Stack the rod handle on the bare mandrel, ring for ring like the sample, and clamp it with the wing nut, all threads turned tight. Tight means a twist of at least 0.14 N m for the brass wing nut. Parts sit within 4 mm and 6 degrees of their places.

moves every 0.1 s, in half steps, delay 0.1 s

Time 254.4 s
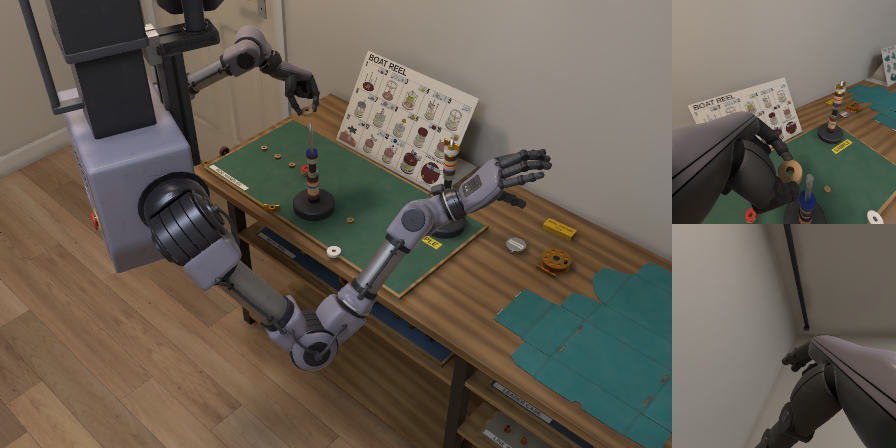C541 R588722532598518508519402499096t515488623i526605624m505606625r484606622l460602603e481779482 L475765666522587456416495446013t514474624i522435626m505455563r488458556l472460551e370755653

L503502493
L505504487
L507504478
L508504477498500501500
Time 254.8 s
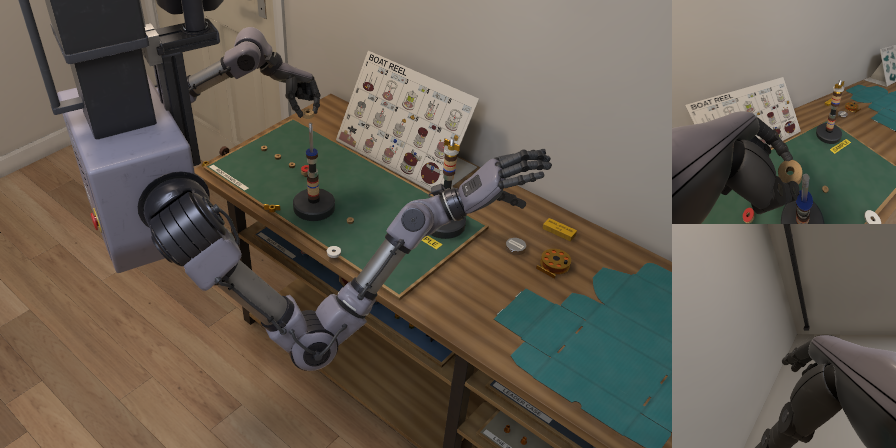C541 R588722532598518508519402499096t515488623i526605624m505606625r484606622l460602603e481779482 L475765665522587456416494446013t514474624i522435626m505455563r488458556l472460551e371756652

L508506477
L507504483
L504504488t504486497r500499500
L502506496
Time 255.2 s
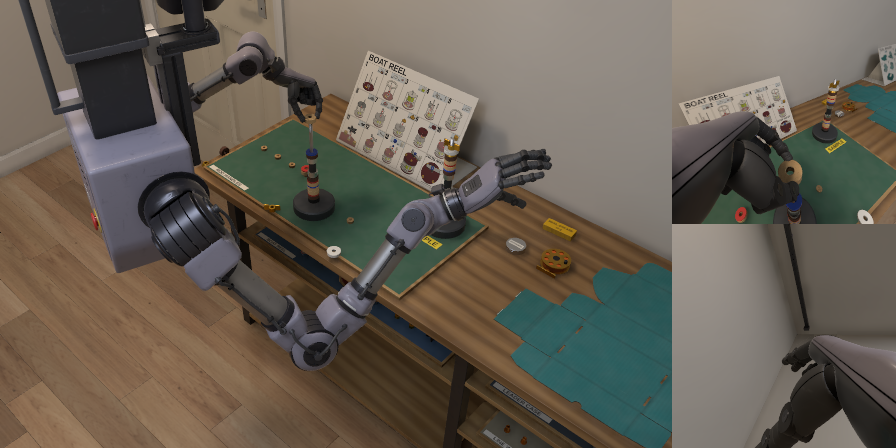C541 R588722532598518508519402499096t515488623i526605624m505606625r484606622l460602603e481779482 L477766660522587456416494447013t514474624i522435626m505455563r488458556l472460551e374761649

L500508500
L500508500
L500508500
L500508500
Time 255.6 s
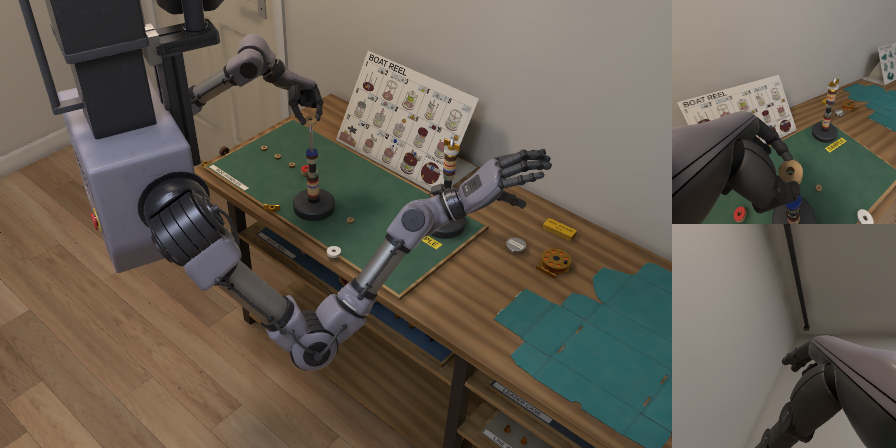C541 R588722532598518508519402499096t515488623i526605624m505606625r484606622l460602603e481779482 L477768660522587456416494447014t515474624i522435626m505455563r488457556l472460551e375763648

L500510500
L500514500
L500516500
L500518500
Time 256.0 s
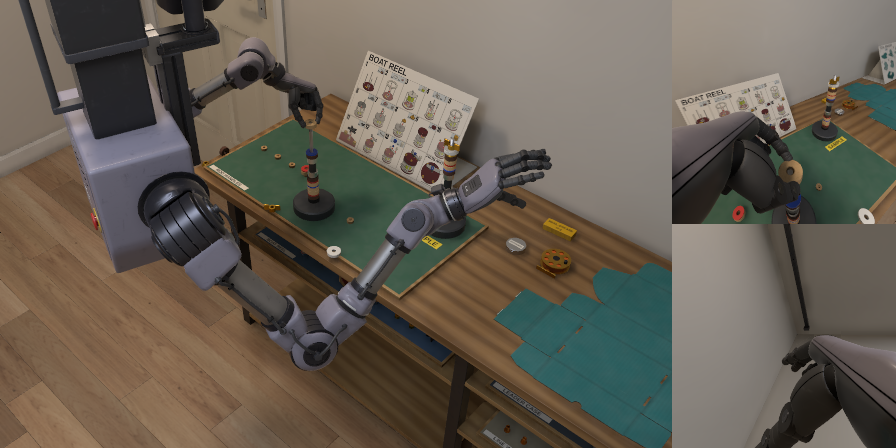C541 R588722532598518508519402499096t515488623i526605624m505606625r484606622l460602603e481779482 L477770660522587456416494447014t515474624i522435626m505455563r488457556l472460551e374764647

L500524500
L500534500
L500542500
L500548500
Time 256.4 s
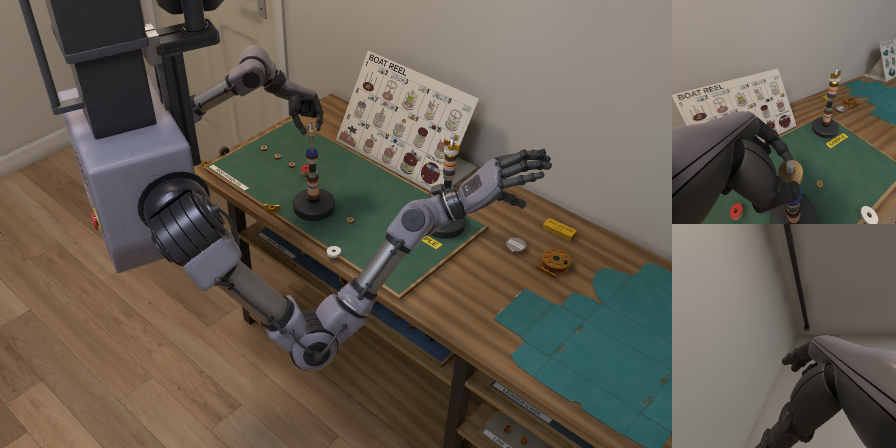C541 R588722532598518508519402499096t515488623i526605624m505606625r484606622l460602603e481779482 L477776660522587455416494447014t515474624i522436626m505455563r488457556l472460551e374766645

L500550500
L500546500
L500536500
L500526500
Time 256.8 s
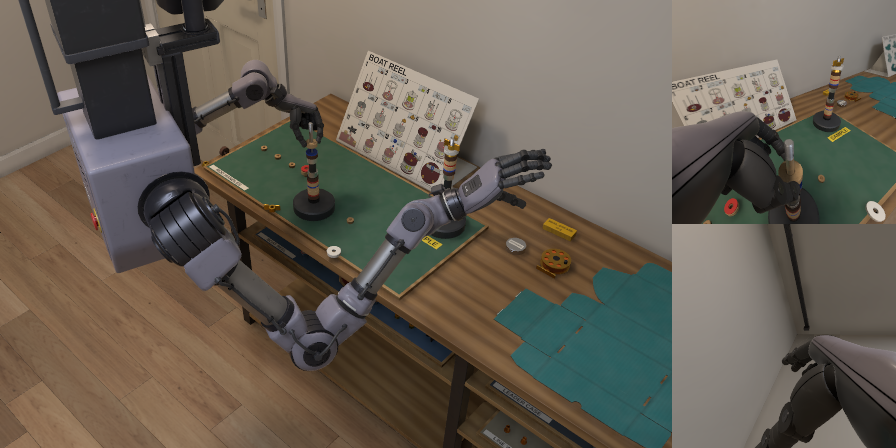C541 R588722532598518508519402499096t515488623i526605624m505606625r484606622l460602603e481779482 L477786660521587455416493447014t515474624i522436626m505455563r488457556l472460551e374771640

L500518500
L500512500
L500506500
L500504500
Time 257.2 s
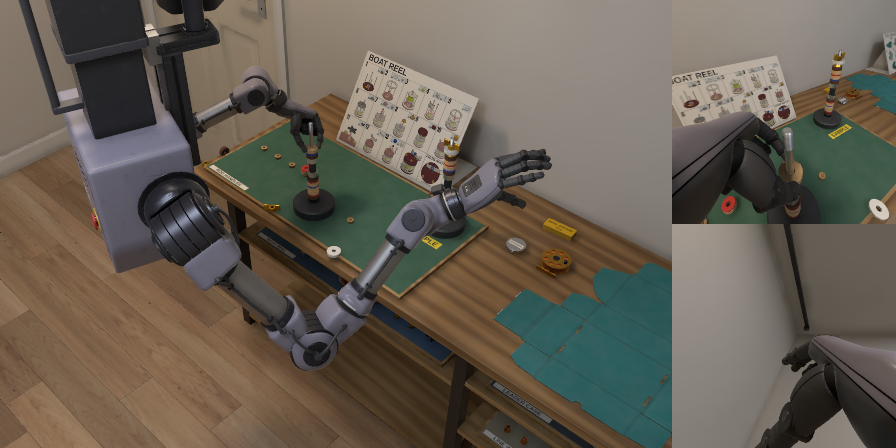C541 R588722532598518508519402499096t515488623i526605624m505606625r484606622l460602603e481779482 L477790660522587456416494447014t515474624i522436626m505455563r488457556l472460551e374773638

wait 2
Lt501489498i499511497
Lt501496499i500504499
Lt500501500i500499500
hold
Li500499500
Lt500501500
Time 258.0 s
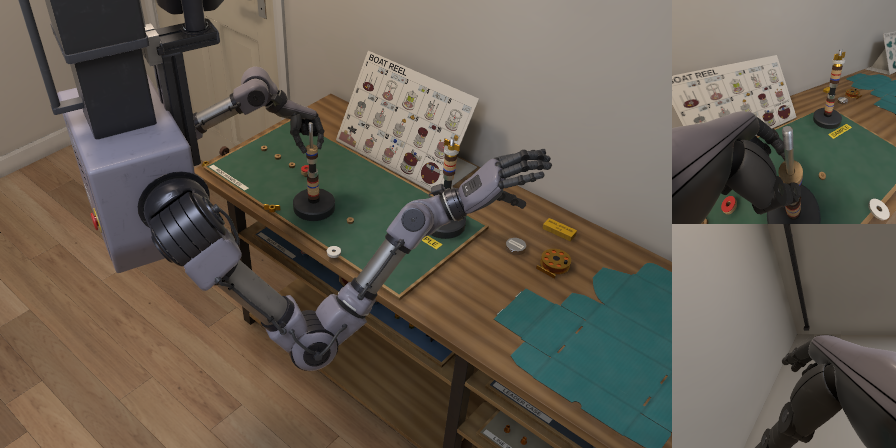C541 R588722532598518508519402499096t515488623i526605624m505606625r484606622l460602603e481779482 L477790660522587456416494447016t515476624i522434626m505455563r488457556l472460551e374773638

Lt500503500i500497500
Lt500505500i500494500m500501503r500501503l500501502
Lt500503500m500501507r500501505l500501504
Lt500501500i500497500m500502507r500501505l500501505
L500500503m500500506r500501505l500501505
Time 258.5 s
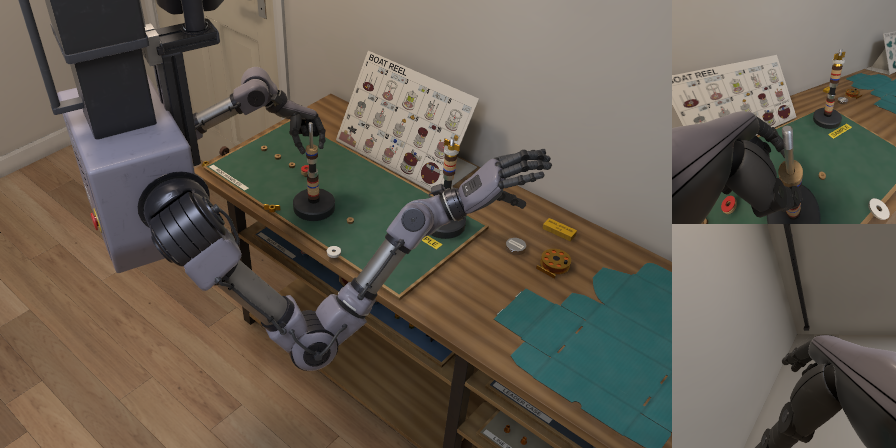C541 R588722532598518508519402499096t515488623i526605624m505606625r484606622l460602603e481779482 L477790660522587456416494447022t515480624i523428626m505456566r488458559l473461553e374773638

L495500511t500503500i500497500m500500505r500501504l500501504
L489496522501498502500t500504500i500496500r500502504l500501503
L481490540
L475488559
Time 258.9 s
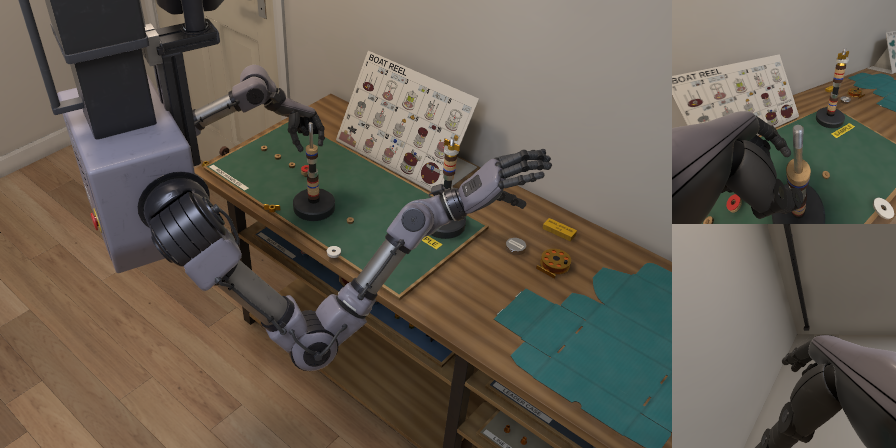C541 R588722532598518508519402499096t515488623i526605624m505606625r484606622l460602603e481779482 L475790663521587456416493446027t515483624i523424626m505457574r489460565l473463559e372771640

L473500573
L472518578499500498500
L476544578497502500500
L479568578497502500500
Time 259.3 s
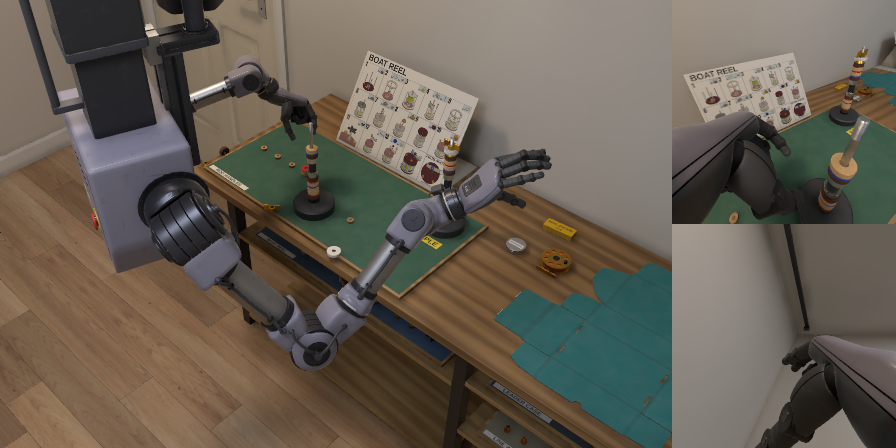C541 R588722532598518508519402499096t515488623i526605624m505606625r484606622l460602603e481779482 L470791679521587456416493446028t515484624i523424626m505457574r489460566l473463559e367761648

L486582571
L487590565500500497500
L490592558
L491588550
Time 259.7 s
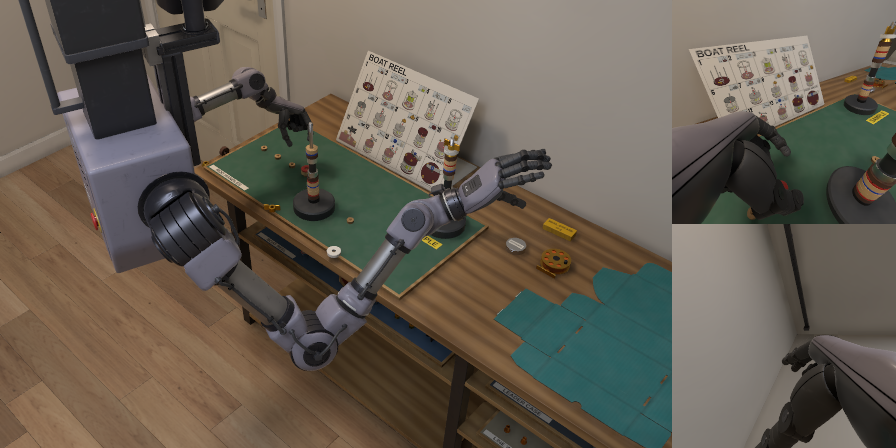C541 R588722532598518508519402499096t515488623i526605624m505606625r484606622l460602603e481779482 L466809694522586454415493447028t515484624i523424626m505457574r489460566l473463559e375764647

L493572539504498499500
L493560532
L495540521504498502500
L498524511
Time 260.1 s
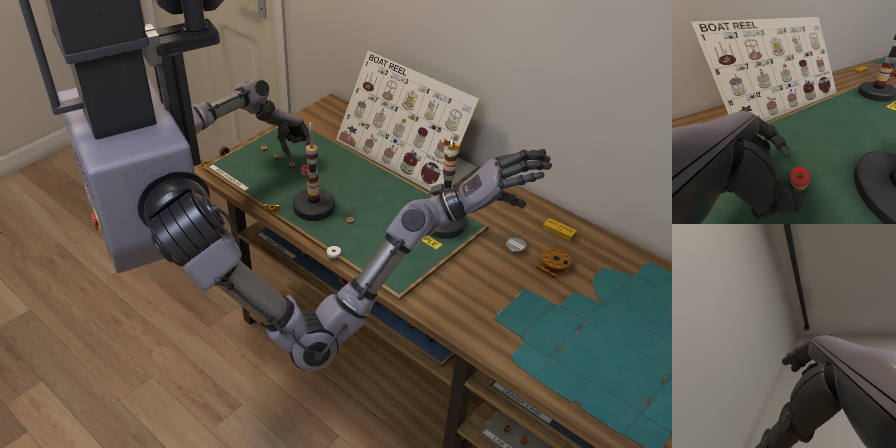C541 R588722532598518508519402499096t515488623i526605624m505606625r484606622l460602603e481779482 L465824702523586455416495447028t515484624i523424626m505457574r489460566l473463559e386766646

L499510506
hold
hold
hold
L505502497
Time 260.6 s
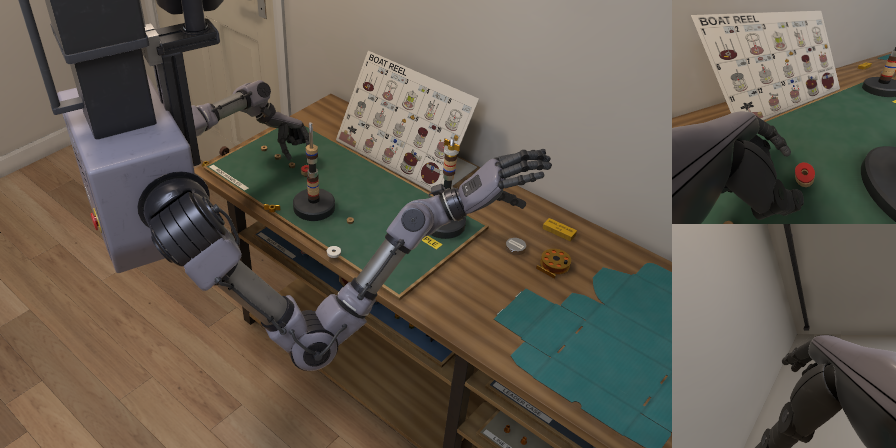C541 R588722532598518508519402499096t515488623i526605624m505606625r484606622l460602603e481779482 L465826703523587456416495446028t515484624i523424626m505457574r489460566l473463559e389765646

L511504492
L521510485
L526516482
L523526484
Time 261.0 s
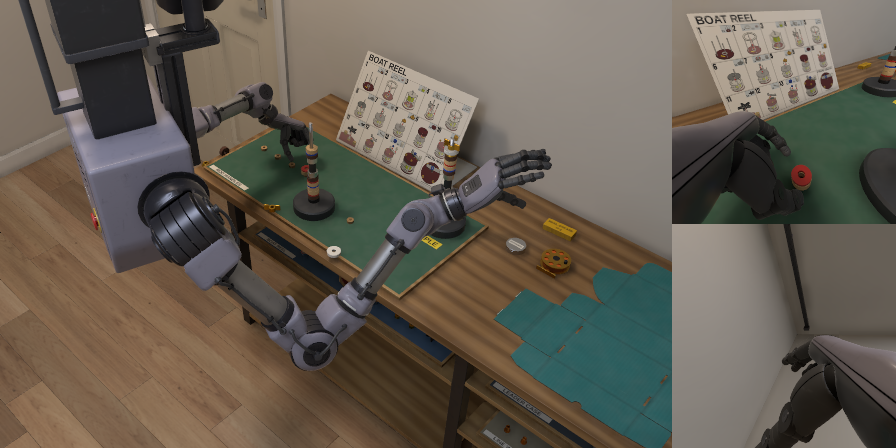C541 R588722532598518508519402499096t515488623i526605624m505606625r484606622l460602603e481779482 L467827701523587456416495446028t515484624i523424626m505457574r489460566l473463559e390767645

L516530489
L509530496
L503522498t500497500i500502500
L500516500t500495499i500504499
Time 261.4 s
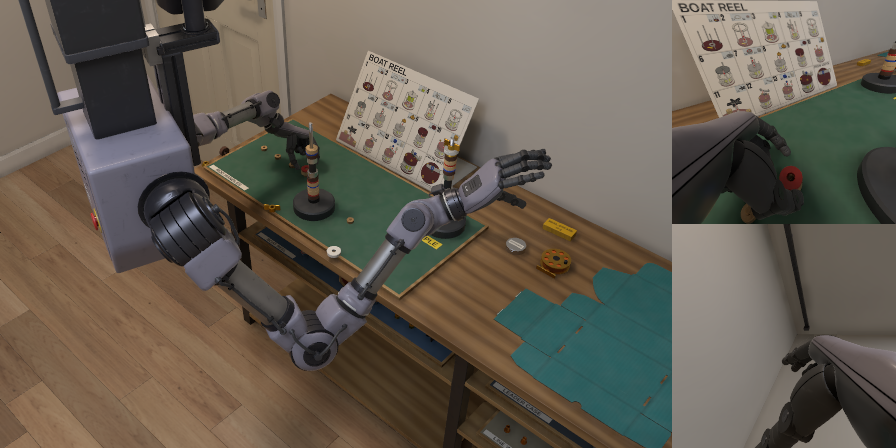C541 R588722532598518508519402499096t515488623i526605624m505606625r484606622l460602603e481779482 L471833699522587456416494446028t515484624i523424626m505457574r489460566l473463559e396768643

L498510501t500491499i499509499m500500498r500499498l500500499
Lt500499500i500502500m500499500r500499500l500500501
Lt500502501i500498501m500500501r500500501l500500501
L500500500t500502501i500500501
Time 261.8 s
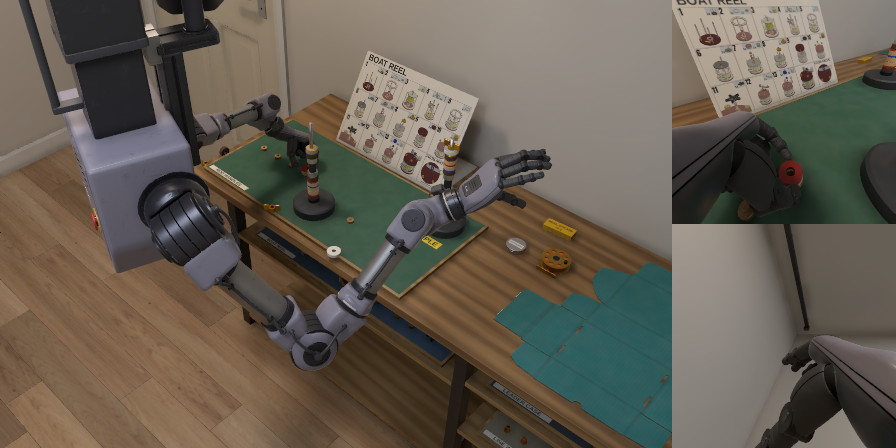C541 R588722532598518508519402499096t515488623i526605624m505606625r484606622l460602603e481779482 L471835699523587456416494446018t515477624i523430625m505457573r489460565l473463559e397768643

L500502500t500496500i500505500
Lt500494500i499507500
Lt500494500i499507500
Lt500499500i500503500
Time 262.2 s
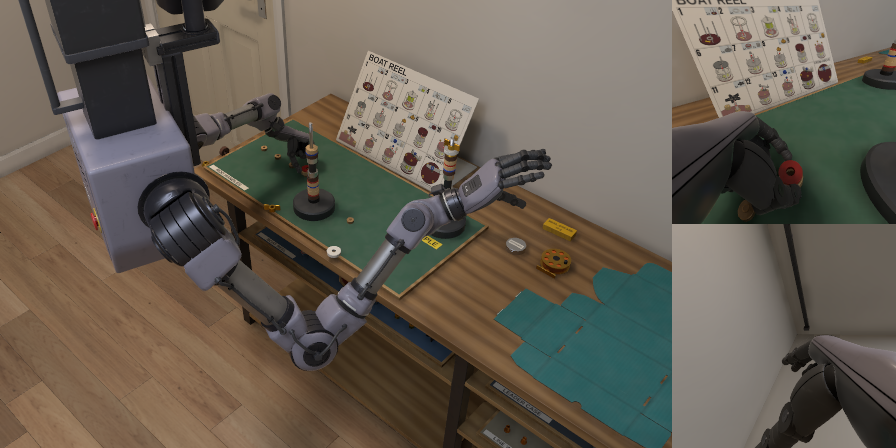C541 R588722532598518508519402499096t515488623i526605624m505606625r484606622l460602603e481779482 L471835699522587456416495446017t515477624i522432626m505457574r489460566l473463560e397768643

Lt501494498i500507497m500500499r500500499l500500499
Lt501488497i499512496m500500497r500500497l500500497
Lt502484496i499514495
Li499513496m500500497r500500497l500500497
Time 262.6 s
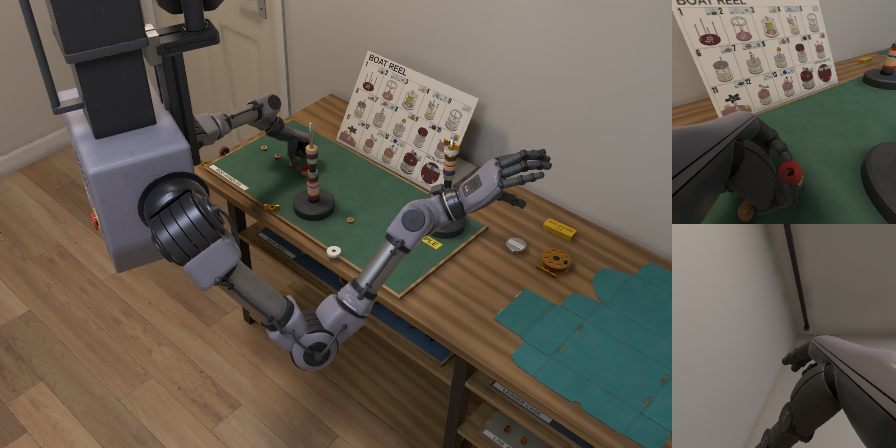C541 R588722532598518508519402499096t515488623i526605624m505606625r484606622l460602603e481779482 L471835699522587456416495446015t515476624i522435625m505457573r489460565l473463559e397768643

Li499513496m500500497r500500497l500500498
Lm500500497r500500497l500500498
Lm500500497r500500497l500500498
hold
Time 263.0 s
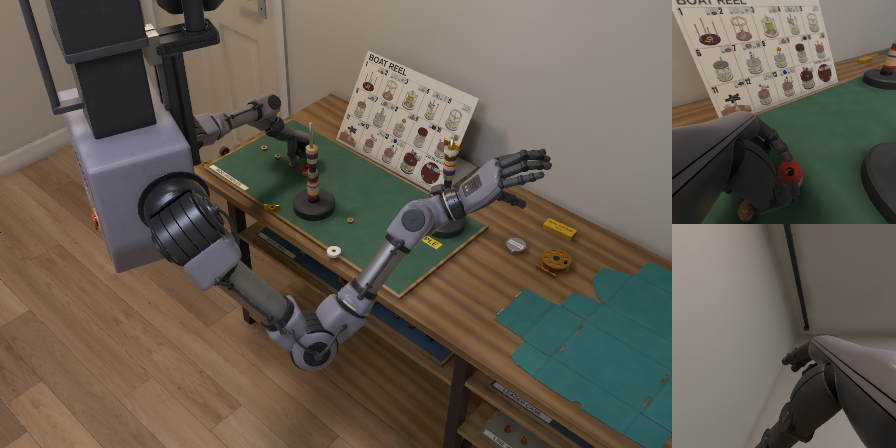C541 R588722532598518508519402499096t515488623i526605624m505606625r484606622l460602603e481779482 L471835699522587456416495446014t514475624i522435625m505457570r489460561l473463556e397768643

L500498500m500500497r500499497l500499498
L500494500
L500490500m500500497r500499498l500499498
L500486500
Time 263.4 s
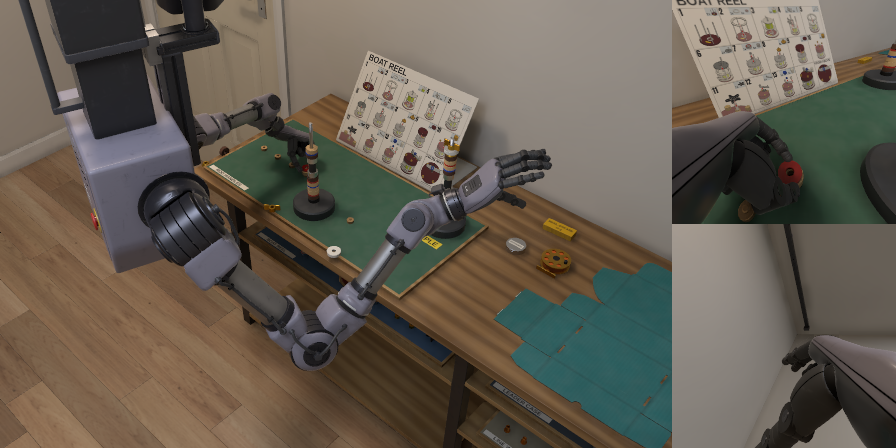C541 R588722532598518508519402499096t515488623i526605624m505606625r484606622l460602603e481779482 L471835699523587456416494446014t514475624i522435625m505457566r488459558l473462553e397768643

L500484500m500499498r500499499l500499499
hold
hold
hold
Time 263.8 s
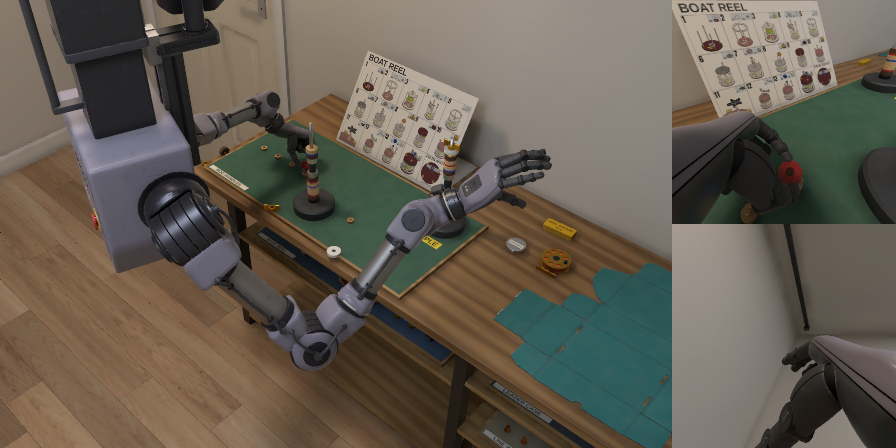C541 R588722532598518508519402499096t515488623i526605624m505606625r484606622l460602603e481779482 L471832699522587456416494446014t514475624i522435625m505456563r488458556l472461552e395768643

L500498500
hold
hold
L500490500
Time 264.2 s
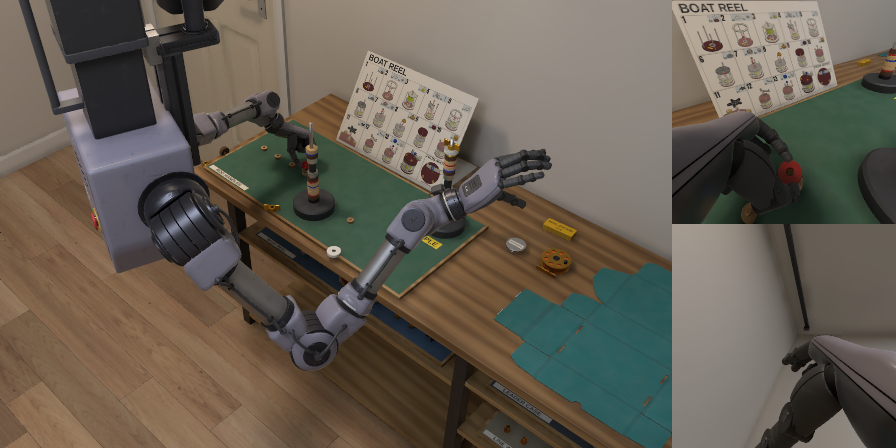C541 R588722532598518508519402499096t515488623i526605624m505606625r484606622l460602603e481779482 L471832699522587456416494446014t514475624i522435625m505456563r488458556l472461552e395768643

L497474500
L495450496
L496430488
L500414478497500500500
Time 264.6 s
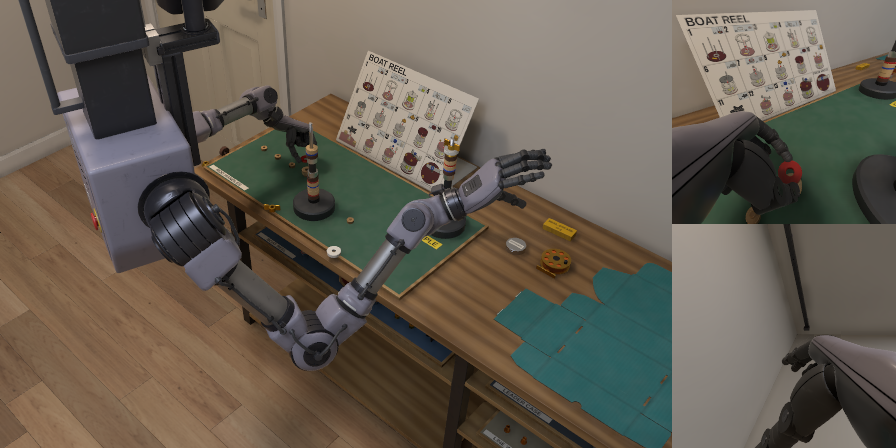C541 R588722532598518508519402499096t515488623i526605624m505606625r484606622l460602603e481779482 L470824698523587456416495446014t514475624i522435625m505456563r488458556l472461552e390768644

L503400469497502500500
L504396463
L503396459497502500500
L504398456
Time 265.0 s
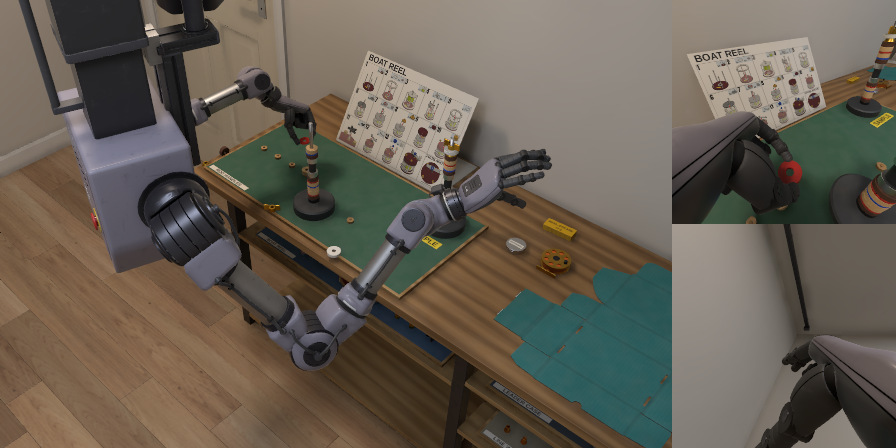C541 R588722532598518508519402499096t515488623i526605624m505606625r484606622l460602603e481779482 L471803691522587456416494447014t514475624i522435625m505456563r488458556l472461552e378765646

L507400454
L507402451
L508402448498500501500
L508410448500500500500
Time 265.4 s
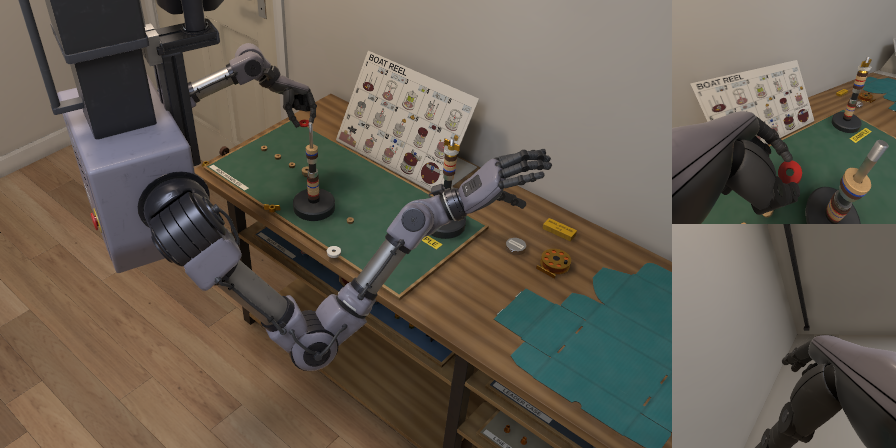C541 R588722532598518508519402499096t515488623i526605624m505606625r484606622l460602603e481779482 L472784682522587455415494447014t514475624i522435625m505456563r488458556l472461552e370758651

L509424450
L507444451500500500500
L509464457
L510486469
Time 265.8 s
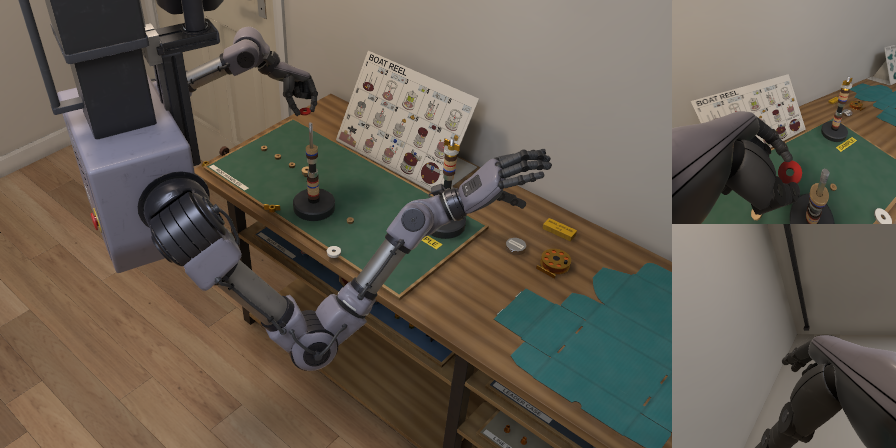C541 R588722532598518508519402499096t515488623i526605624m505606625r484606622l460602603e481779482 L473767670522587456416494446014t514475624i522435625m505456563r488458556l472461552e368753654

L510498479499500498500
hold
L500502497
hold
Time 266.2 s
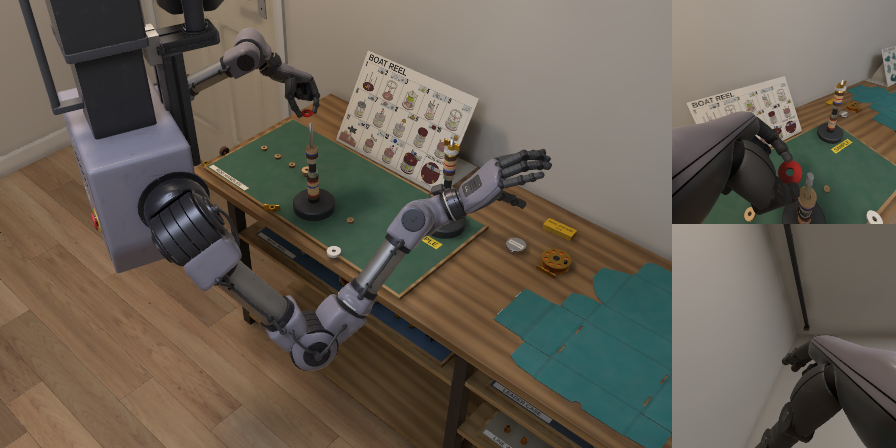C541 R588722532598518508519402499096t515488623i526605624m505606625r484606622l460602603e481779482 L475766667523587456416494446014t514475624i522435625m505456563r488458556l472461552e370755653

hold
L504502492
L507504485500500503500
L510504479498500504500
L510504476498500504500
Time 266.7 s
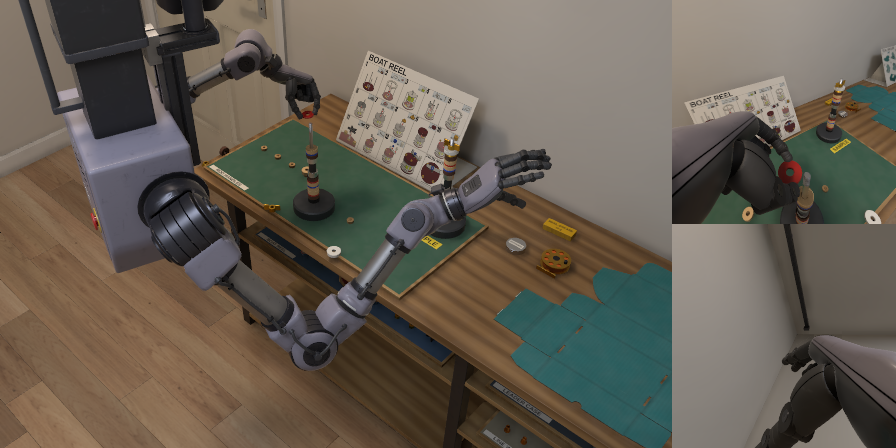C541 R588722532598518508519402499096t515488623i526605624m505606625r484606622l460602603e481779482 L475767665522587455416494446014t514475624i522435625m505456563r488458556l472461552e371757652

L508506477498500504500
L507504483498500504500
L503504491500500503500
L500506497t504485497m500499500r500499499l500499499
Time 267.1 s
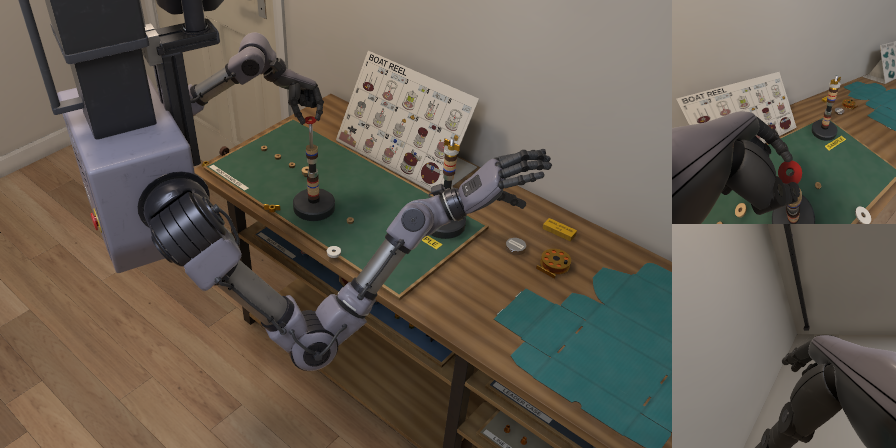C541 R588722532598518508519402499096t515488623i526605624m505606625r484606622l460602603e481779482 L477768660520586454416490446014t514475624i522435625m505456563r488458556l472461552e377763648

L500508500
L500508500
L500508500
L500508500
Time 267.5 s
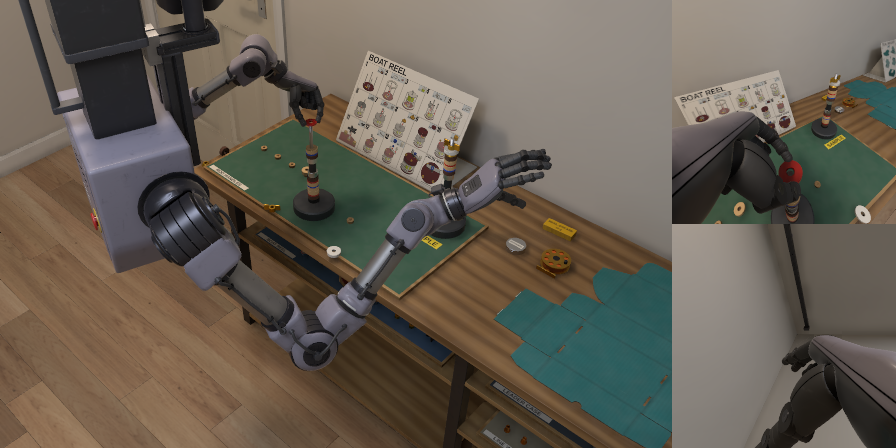C541 R588722532598518508519402499096t515488623i526605624m505606625r484606622l460602603e481779482 L477769660519587454416490446014t516474624i522436625m505455563r488457555l472460551e377764647

L497512500t499490497i499511497
L497518500
L500522500t498499500i500500501r500500501l500500501
L500532500t499498499m500501501r500501502
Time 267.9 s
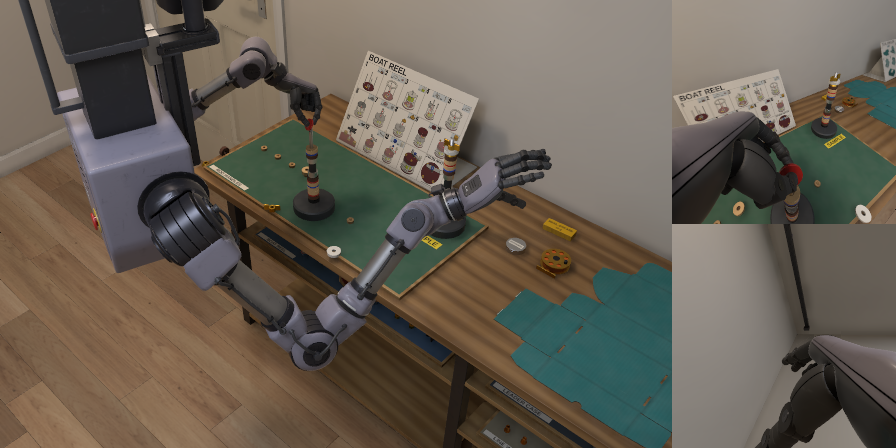C541 R588722532598518508519402499096t515488623i526605624m505606625r484606622l460602603e481779482 L477770660519587454416490446000t517465622i521446622m505455563r488457555l472460551e377765647

L500540500t501494499i500503499
L502546499t502490498i500506498
L502548499t502489498i499507498
L502546499t502488497i499507498m500499499r500499499
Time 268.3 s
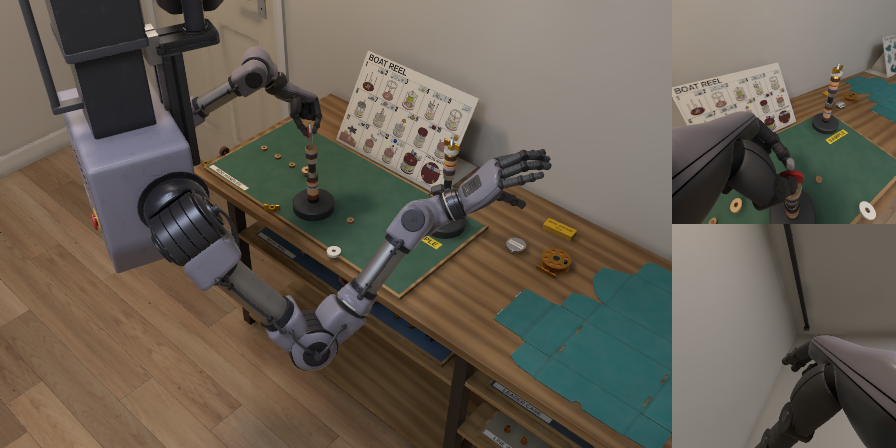C541 R588722532598518508519402499096t515488623i526605624m505606625r484606622l460602603e481779482 L477779660519587454416490446002t515467623i521446623m505456564r488458557l472460552e376768643

L503540500
L503530498l500500499
L503520498t504488496
L503518498
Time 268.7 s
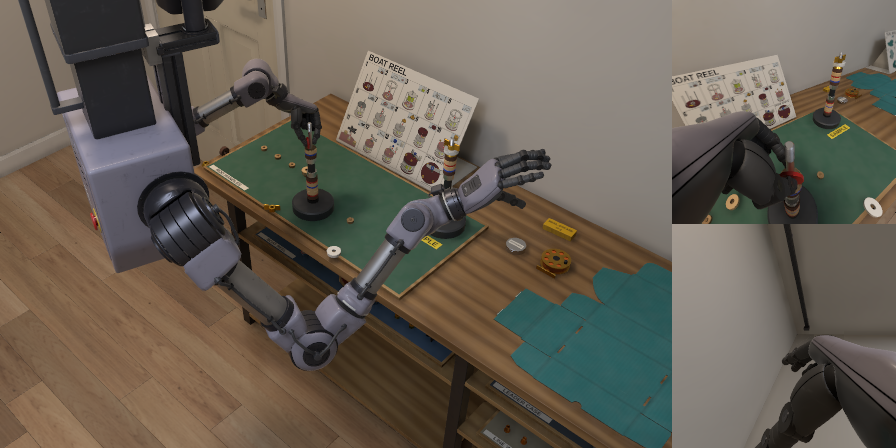C541 R588722532598519508519402499096t515488623i526605624m505606625r484606622l460602603e481779482 L477786660519587454416490446002t515468624i521447623m505455563r488457556l472460551e376771640

L505518497t502493499i500500499
L504516495t498494499i500499500m500501502r500501502l500501502
Lm500501503r500501503l500501503
Li500499501m500501503r500501503
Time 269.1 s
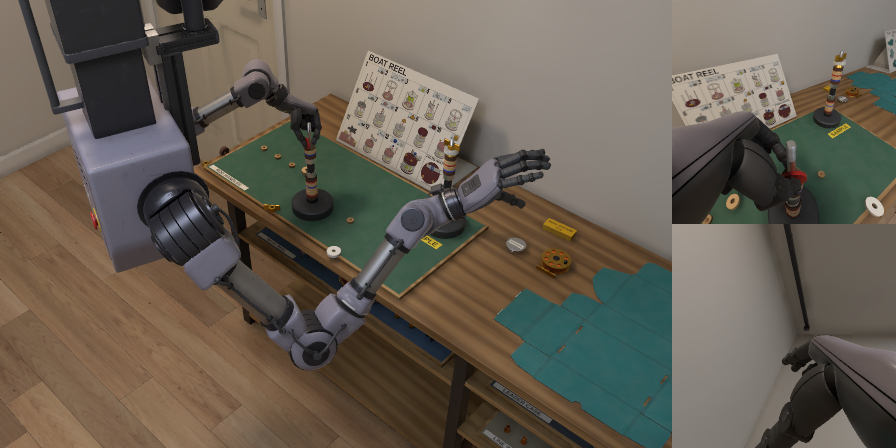C541 R588722532598519508519402499096t515488623i526605624m505606625r484606622l460602603e481779482 L477787661519587454416490447005t519471624i521447623m505455563r488457557l472460551e375772640

L503514498m500500503r500501502l500501502
Lm500500502
Lt500489498i500499500
Lt501488497i500501500m500500499r500500499l500500499
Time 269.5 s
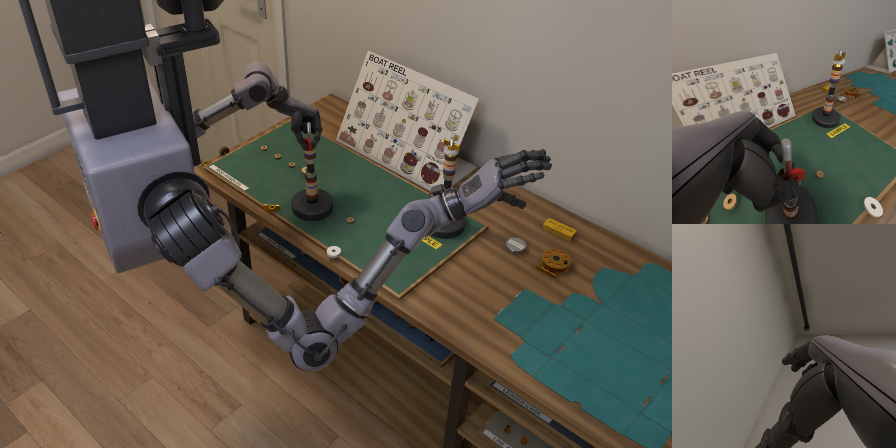C541 R588722532598518508519402499096t515488623i526605624m505606625r484606622l460602603e481779482 L477788660519587454416490447005t515473625i521448623m505456567r488459560l473461554e376772639

Lt501487497m500500498r500499498l500499499
L501504502m500500497l500499498
L501502502t500488497m500500497r500499498
Lt500489498i500499500m500499498r500499498l500499498
